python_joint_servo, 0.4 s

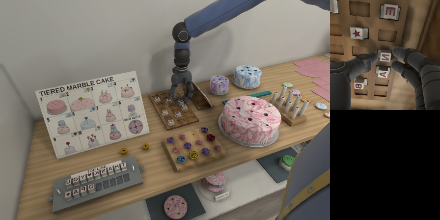R joints 94 60 -121 98 -62 -2 -111, 702 -508 896, 0 0 -100, -53 -85 0, 27, tips 0 -25 177, 15 24 178, -15 24 178. Torso joints 853. Camera 244 271 1563, 46 -62 -64, -82 -57 -3
arm.servo_j([1.640, 1.046, -2.119, 1.707, -1.081, -0.037, -1.940])
arm.gripper.move(0.027)
arm.move_thumb(0.000, -0.025, 0.177)
arm.move_index(0.015, 0.024, 0.178)
arm.move_middle(-0.015, 0.024, 0.178)
torso.move(0.853)

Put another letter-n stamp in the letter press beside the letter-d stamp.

arm.servo_j([1.631, 1.044, -2.120, 1.703, -1.072, -0.041, -1.943])
